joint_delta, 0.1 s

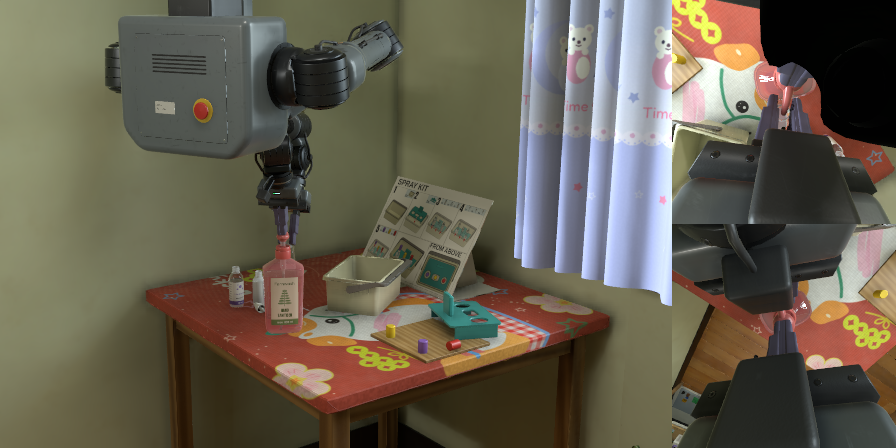R joints 100 -4 -122 126 -62 -24 -164, 286 11 263, 25 9 -97, 34 -94 0, 0. L joints 85 16 -114 99 -61 15 10, 330 26 223, -39 -13 -91, -31 95 -1, 17. Torso joints 569. Base. Camera -1534 -1182 815, 84 48 -24, 50 -87 0

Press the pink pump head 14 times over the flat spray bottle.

R483493485486509485492500 L500500500501500499500483 B500500500
